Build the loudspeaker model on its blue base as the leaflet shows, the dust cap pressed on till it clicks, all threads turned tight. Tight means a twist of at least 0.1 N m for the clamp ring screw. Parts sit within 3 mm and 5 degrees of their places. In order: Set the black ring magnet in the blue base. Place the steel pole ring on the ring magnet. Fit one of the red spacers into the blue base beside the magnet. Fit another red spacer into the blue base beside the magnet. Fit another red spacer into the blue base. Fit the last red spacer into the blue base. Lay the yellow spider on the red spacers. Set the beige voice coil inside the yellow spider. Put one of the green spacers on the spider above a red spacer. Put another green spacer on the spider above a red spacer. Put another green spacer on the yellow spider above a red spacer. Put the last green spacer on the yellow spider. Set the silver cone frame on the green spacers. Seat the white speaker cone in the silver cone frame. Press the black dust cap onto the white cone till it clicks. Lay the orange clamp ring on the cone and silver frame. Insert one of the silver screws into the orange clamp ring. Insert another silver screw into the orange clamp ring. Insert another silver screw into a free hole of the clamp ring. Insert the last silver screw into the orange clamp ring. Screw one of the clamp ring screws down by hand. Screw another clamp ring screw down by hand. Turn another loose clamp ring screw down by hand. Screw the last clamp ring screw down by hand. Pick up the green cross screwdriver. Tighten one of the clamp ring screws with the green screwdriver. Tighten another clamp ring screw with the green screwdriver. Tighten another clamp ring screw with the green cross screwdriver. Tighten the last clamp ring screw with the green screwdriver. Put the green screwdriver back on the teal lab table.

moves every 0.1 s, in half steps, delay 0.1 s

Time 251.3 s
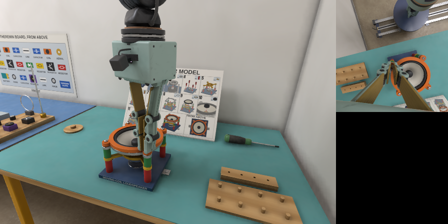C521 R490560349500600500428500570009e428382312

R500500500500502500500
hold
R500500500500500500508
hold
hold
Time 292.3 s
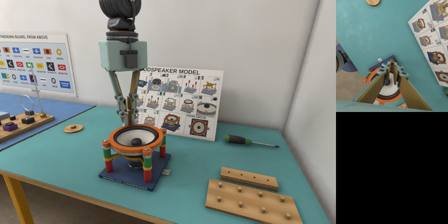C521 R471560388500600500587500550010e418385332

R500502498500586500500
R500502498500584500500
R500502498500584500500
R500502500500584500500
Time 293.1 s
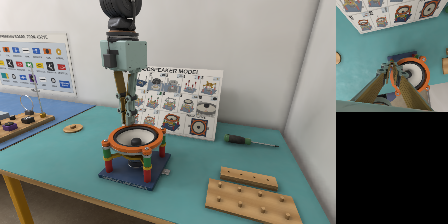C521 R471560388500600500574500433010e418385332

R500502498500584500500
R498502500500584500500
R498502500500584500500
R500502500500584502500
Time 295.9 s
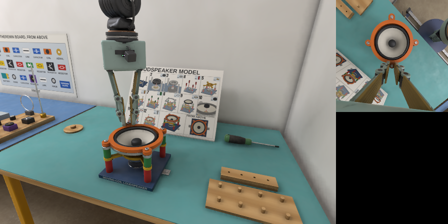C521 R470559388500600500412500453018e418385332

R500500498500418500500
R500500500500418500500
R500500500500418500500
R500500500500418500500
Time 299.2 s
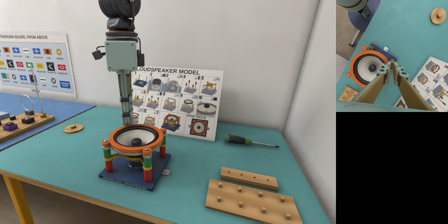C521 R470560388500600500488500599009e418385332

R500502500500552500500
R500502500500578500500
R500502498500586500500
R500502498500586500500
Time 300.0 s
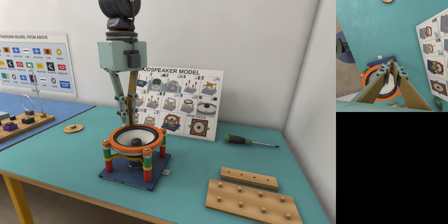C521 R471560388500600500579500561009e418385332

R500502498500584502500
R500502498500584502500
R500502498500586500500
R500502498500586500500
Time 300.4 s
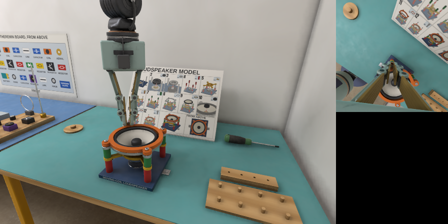C521 R471560388500600500599500512009e418385332

R500502498500584500500
R500502498498586500500
R500502500500586500500
R500502500500586502500
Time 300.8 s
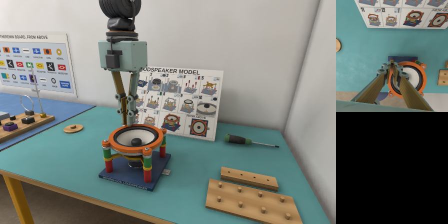C521 R471560388500600500587500451009e418385332

R500502498500584502500
R500502498500584500500
R498502498500584500500
R498502500500586500500
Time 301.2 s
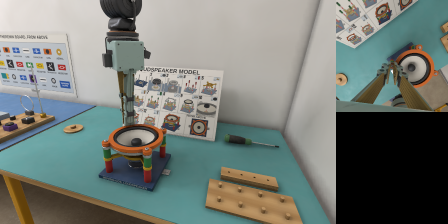C521 R471560388500600500542500409009e418385332

R500502500500586500500
R500502500500586500500
R500502500500584500500
R500502500500584500500
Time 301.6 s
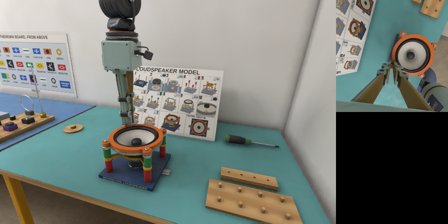C521 R471560388500600500481500402010e418385332

R500502500500584500500
R500502498502584500500
R500502500500584500500
R500502500500584500500
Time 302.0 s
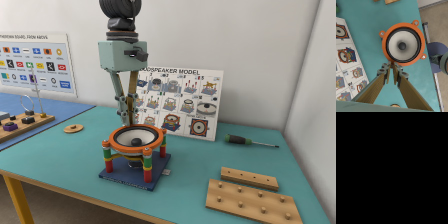C521 R471560388500600500427500432010e418385332

R500502500500584500500
R500502500500584500500
R500502500500584500500
R500502500500564500500
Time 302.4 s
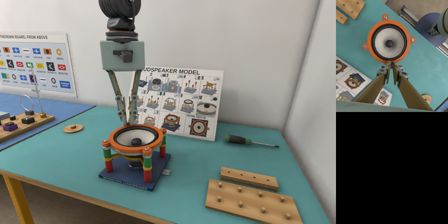C521 R471560388500600500401500487010e418385332

R500502500500530500500
R500502502500508500500
hold
hold
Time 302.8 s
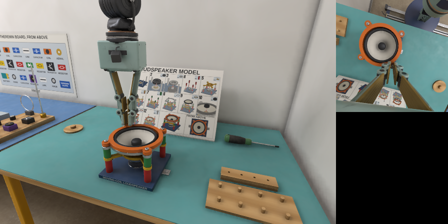C521 R471560388500600500401500517009e418385332

R500502500500500500512
hold
hold
hold
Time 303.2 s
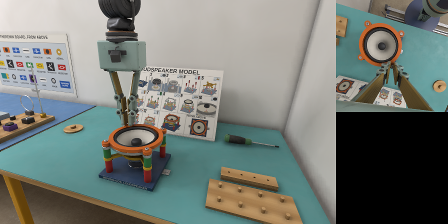C521 R470560388500600500402501518021e418385332

hold
hold
R504496501500496500500
R510482502500494500500
R529474506500486498526
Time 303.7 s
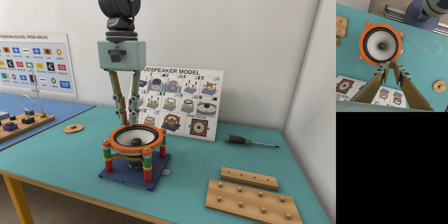C521 R471559388501600500401501516022e418385331

R557476512500474498500
R588488517499462496500
R608496519497454493500
R618500523498448491500
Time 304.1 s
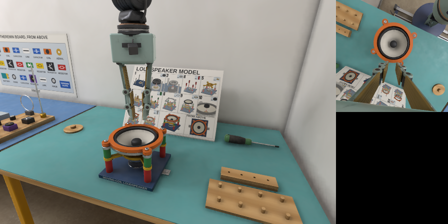C521 R482555390502600500400502499036e421386332

R626502525496446489500
R626502525496446489500
R624502524494446489500
R626502523495446487500
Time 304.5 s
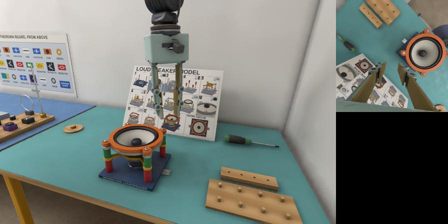C521 R508555396506600499408505460047e434395336

R626506525495446487500
R626524525493448486500
R626554525491448486500
R626576523491448486500
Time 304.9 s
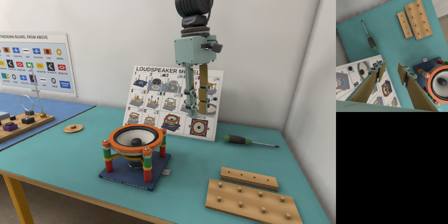C521 R534556401512599498431506428047e448406342

R624584522491448486500
R614572522491452486500
R600552519490458488500
R573526513492470488500
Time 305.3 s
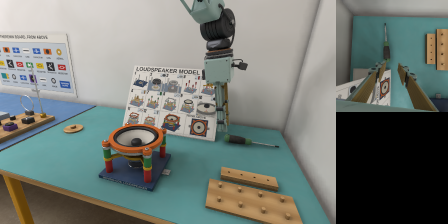C521 R560572406517598495463502407047e465426350

R543510509496482489500
R517504506
R505500503501498494500
hold
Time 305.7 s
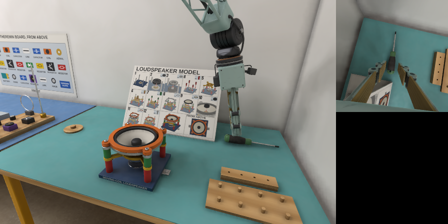C521 R570576408522597494477499403047e470433353

R500500500
hold
R498506500
R494516501
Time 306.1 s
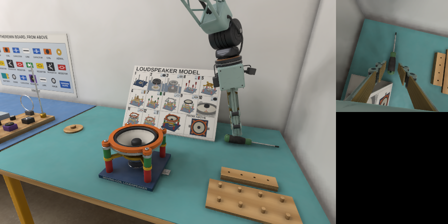C521 R570576408523597495478500403047e470432353

R494532501
R498544502500500498500
R500544500
R498530500
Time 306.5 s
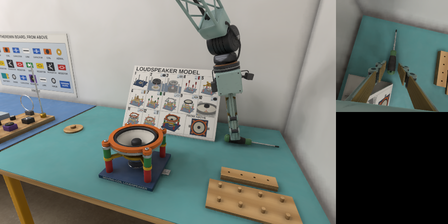C521 R570582409524597495477500403047e471435354

R500512500500500500474
hold
hold
hold
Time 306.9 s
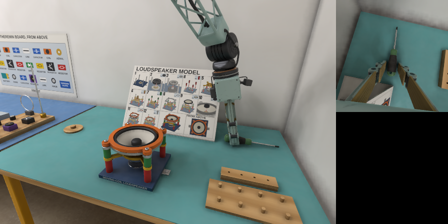C521 R570586409524597495477500403047e472437355

hold
hold
R498494500
R498482500
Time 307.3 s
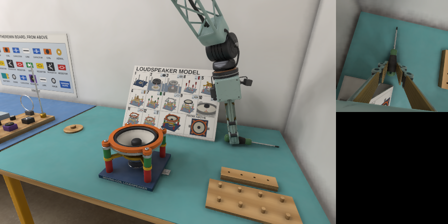C521 R570586409524597495477500403032e472437355

R493452494493492503500
R482416488484478507500
R468388479473464511500
R455374470462452516500
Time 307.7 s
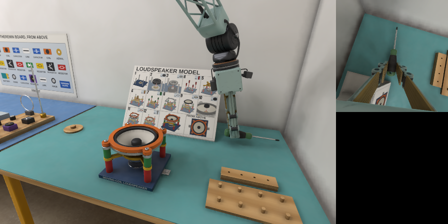C521 R568576407523597492485496401032e468432353

R444380464451442520500
R440402463446440523500
R440434463444440525500
R442468463445442527500
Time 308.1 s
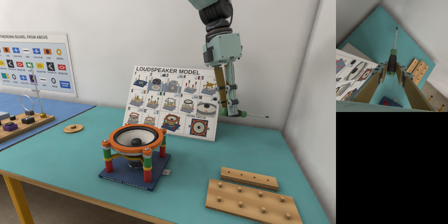C521 R555550399519594470533465412032e457422355

R441492461445442529500
R441500461443444529500
R440500463442444531500
R440498463444448531500
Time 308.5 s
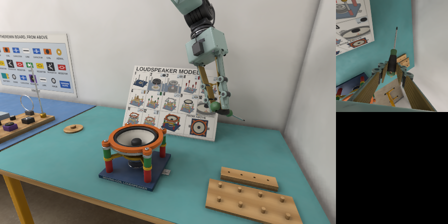C521 R545548392519583448569451447032e453424362

R440498463444450531500
R440498463444452531500
R440498463442456533500
R440498463442458533500
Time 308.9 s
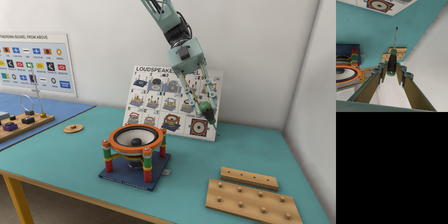C521 R530547382529561426592460503032e444426373

R442500465444462531500
R446500466445466529500
R455508472452474525500
R469516481466484517500
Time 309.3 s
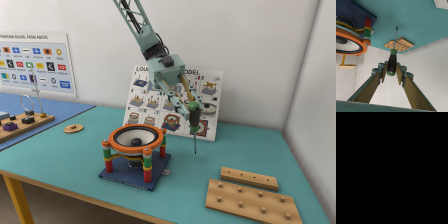C521 R520547375540540418591485538032e438428379

R482522490481494510500
R493522496493500505500
R498518500
hold
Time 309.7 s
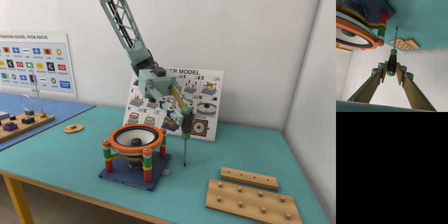C521 R516550373545529415589499546032e437433384

R500516498502500502500
hold
hold
hold
R500512498
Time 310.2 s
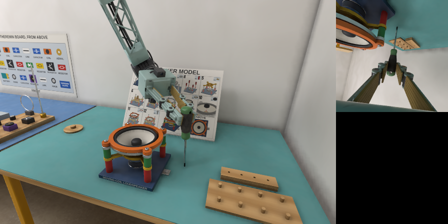C521 R515550373544528415589499546032e437434384

R500510498502500502506
hold
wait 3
R502510500503500503500
R502510500505500505500
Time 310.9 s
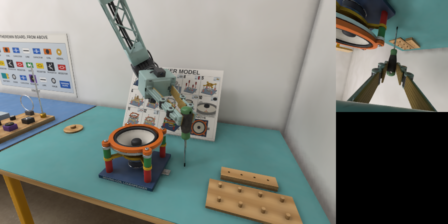C521 R515550373544528415589499546033e437433384

R502510498511500506500
R500508498516500510500
R500508498524500513500
R500508500528500514500
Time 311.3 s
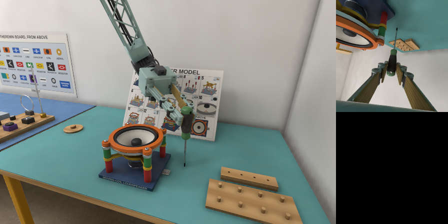C521 R516550373544534417589499546033e437430382

R502506498528500514500
R502506498526500514500
R503506497525502516500
R503506495525502516500
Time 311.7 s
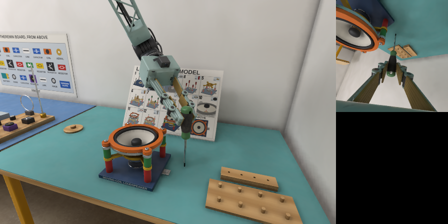C521 R516550373540554426588499547033e435418371

R503506495525500516500
R501506496526500514500
R501506496526500514500
R502508498526500514500
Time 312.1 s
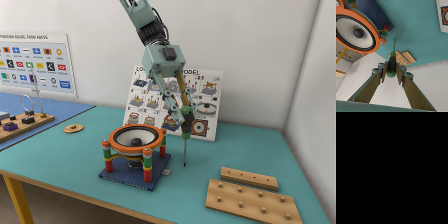C521 R516550372533570437589500546032e434408360

R503508495528502514500
R503508497528502514500
R501508494528500514500
R501508496528500514500
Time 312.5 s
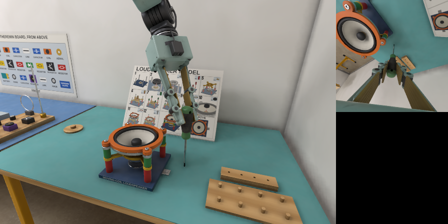C521 R517550371525584451589500546032e435401348

R503508497528500514500
R503508497528500514500
R503510497528500514500
R501510494528500514500
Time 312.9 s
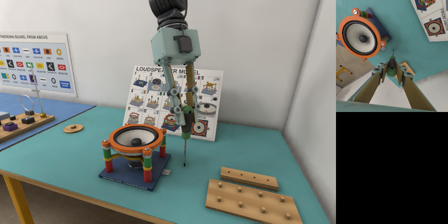C521 R517550371516593468589500546032e435396337

R503510497528500514500
R501512496528500514500
R503512497528500514500
R501512496528500514500
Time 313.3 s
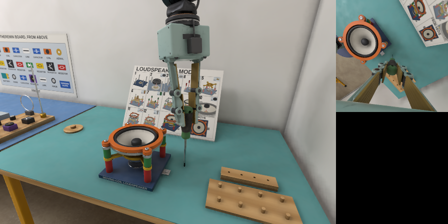C521 R518550370506599488589500546031e438392326

R501512496526500514500
R501512496520502510500
R502512498513502507500
R500512500507500504500
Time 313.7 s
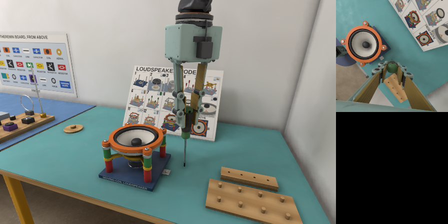C521 R518551369499600503589500546032e441392320

R500510500
R500510498500500500504
R500510500
hold
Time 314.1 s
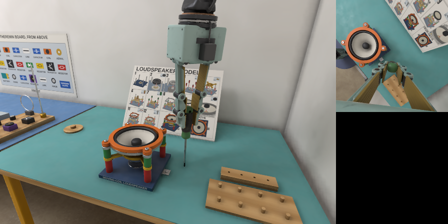C521 R518551369497600506589500546031e442392319

R498510500500500500500
hold
hold
hold
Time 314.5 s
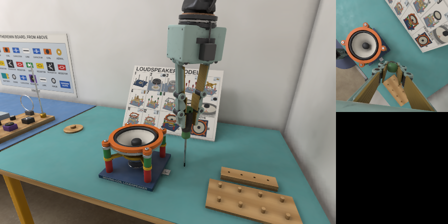C521 R518551369497600506589500546031e442392319

R500498500
R498482500
R496442501500496500500
R489404504500490500500
R471380510500472502500
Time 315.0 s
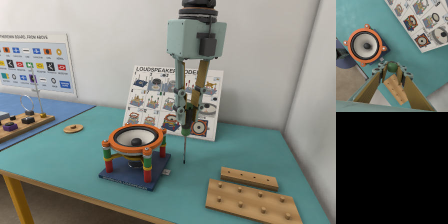C521 R518543370497600506588500548031e436388316

R455382521498454502500
R437404527497438503500
R425432533497426503500
R421466536499422506500
